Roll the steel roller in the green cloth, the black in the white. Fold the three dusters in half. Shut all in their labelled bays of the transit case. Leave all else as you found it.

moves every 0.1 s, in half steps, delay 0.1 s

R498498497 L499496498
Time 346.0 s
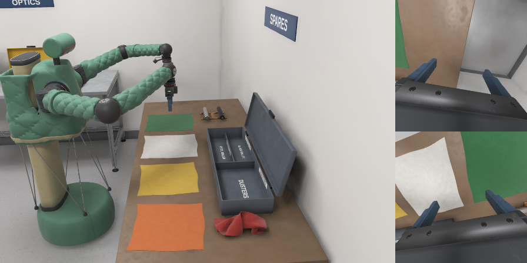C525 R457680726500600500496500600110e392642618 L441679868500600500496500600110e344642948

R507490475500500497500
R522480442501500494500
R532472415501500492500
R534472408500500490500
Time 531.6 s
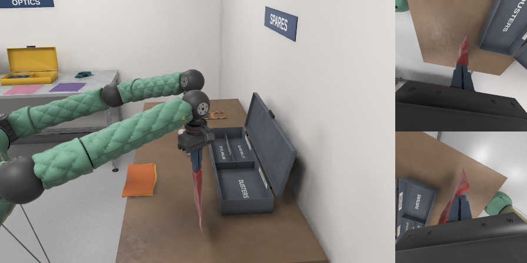C525 R497644490500600500426500433003e386614432 L495644542501596472600500505002e397627633

R514508502500490500500 L512510503
R520514503500486500500 L520514503
R528522504500480500500 L530520503
R534526502499474498500e535524554 L535526504e512516442
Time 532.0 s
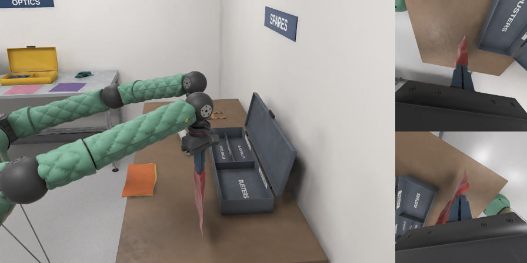C525 R500647490500600501431500428003e388616434 L497647542501596472600500505002e398628631

R530530503499470498500 L525536504500500497500
R517532503499468498500 L508540504501500492500
R490536500500470500500 L481542504502500489500
R467538499500470500500 L461542501499500488500
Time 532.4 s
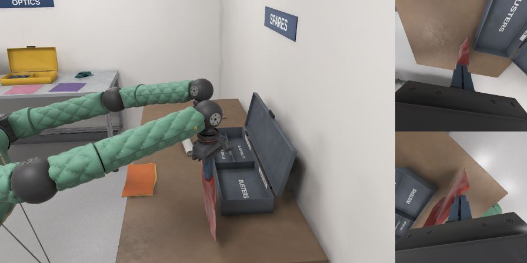C525 R507655490500600501449500414003e391620437 L503656543504596473600497505002e399632632

R453538497499472498500 L451538501500500490500
R450538497499476498500e491524467 L451536501502500489500e499526543
R450542497500482500500e490524470 L453538500502500489500e497522540
R450540499501486502500e491524472 L453538500502500489500
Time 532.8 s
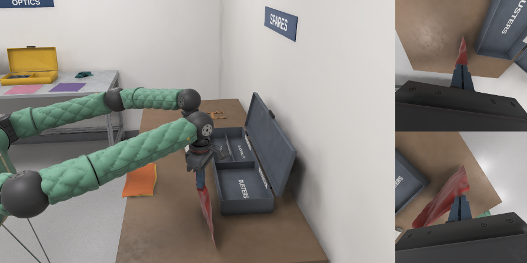C525 R499663489501600500465500406003e387623428 L495664542511596474599490505002e398635643

R450542499501488502500e494532472 L451540501503500490500
R451538501500490500500e493530473 L451536501503500490500
R450540499498490501500e492528476 L451538501503500490500
R450538499500490500500e492526476 L451538501503500490500
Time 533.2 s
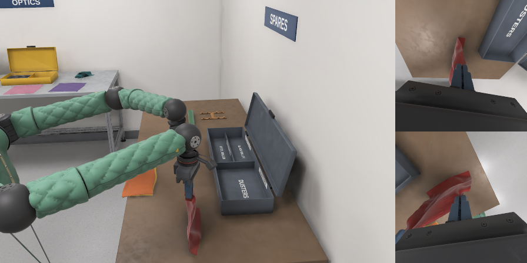C525 R489672489500600500474500404003e383627419 L485672542519595476598482505002e395638653

R453538500500490500500e491524477 L453536500503500490500
R450540499500490500500 L450538499502500489500
R450540499500490500500 L450540499502498489500
R450540499501490502500 L451540501503498490500
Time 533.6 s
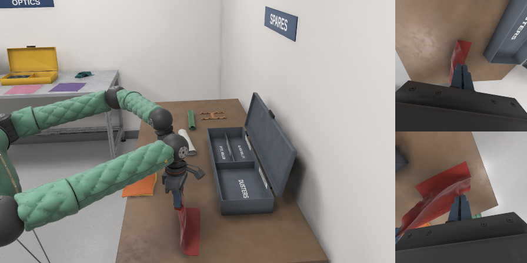C525 R478682488501600500482500402003e377631409 L474682542527594478596473505002e393640662

R452540498501490502500 L451538501503500490500
R450540499500490500500 L451538501503500490500
R450538499500490500500e490520483 L451538501503500490500
R451538501498490501500 L453536500503500490500e499516508
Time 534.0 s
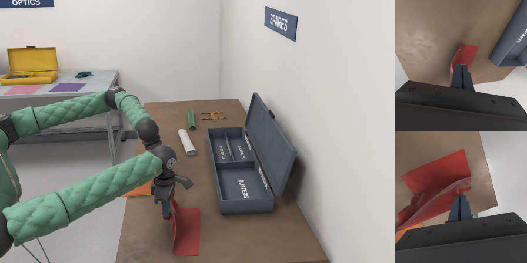C525 R469690488500600500488500401003e373635404 L466690541533592480594467505002e391642666

R452540498498490501500 L454536502502500489500e499516508
R453540500500490500500 L451538501502498489500e499516508
R452540498500490500500 L450540499503498490500e501520504
R450540499500490500500 L450538499503500490500e501520504
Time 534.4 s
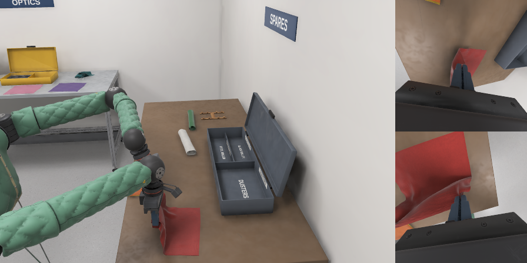C525 R460699487500600500495500400003e369638399 L456698541540590482591460505002e390644670

R450540499500490500500 L451538501503500490500e501520504
R452540498500490500500 L451538501502500489500
R452538498500492500500 L451538501505498489500
R450538499501494502500 L453536500505498489500
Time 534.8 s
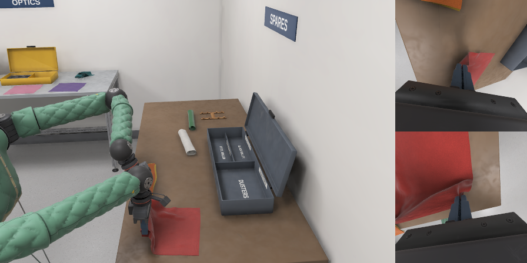C525 R450708487500600500502500400003e365642393 L446707541547587484588453505002e389647671

R450534499 L454534499505498489500
R453530500498498501500 L457532502503498490500
R458524501 L461526501503498490500
R464522502e496510495 L467522502504500492500
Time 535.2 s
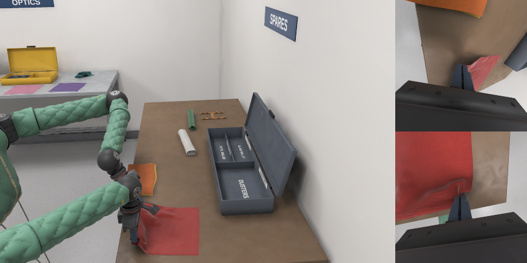C525 R440716487500600500505500400003e360646389 L437714540553583487584447505002e390650671

R475520503e502510499 L474518502502500493500
R485516506e505506504 L480514500
R490512507 L484512502e502508493
R495506506 L491506502e502502493
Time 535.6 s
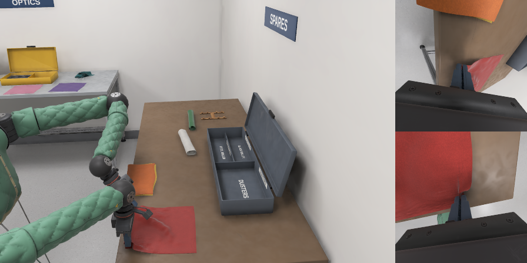C525 R435721487500600500505500400003e359647388 L432719540557581488582443504002e391652670

Le502500493
L496500501
hold
hold
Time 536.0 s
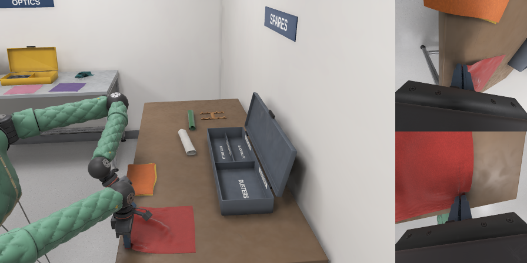C525 R434722488500600500505500400003e359647388 L431720540557581488582443504002e391652670

hold
hold
L498498501
R500498503
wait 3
R497498502
R497502500500500500511
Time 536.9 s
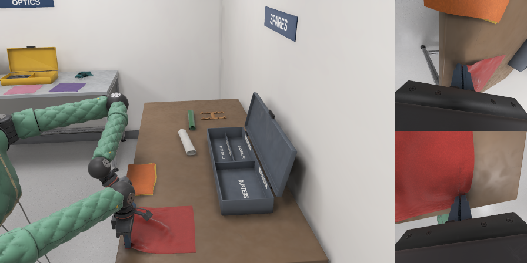C525 R434722488500600500505500400003e359647388 L431720540557581488582443504002e391652670

R499502496
R498498491500500500524 L501496502500500500514
R498498487 L506494501
R498498484 L508490501502500499531
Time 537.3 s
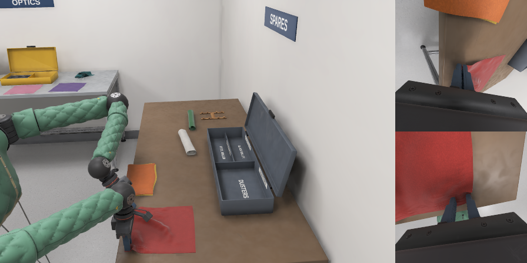C525 R434722487499600500505500400027e359648387 L431720540557581488582443504002e391652670

L511486502
R498498497 L508492501500500500500
R498492501 L504492502
R498484501 L495492504
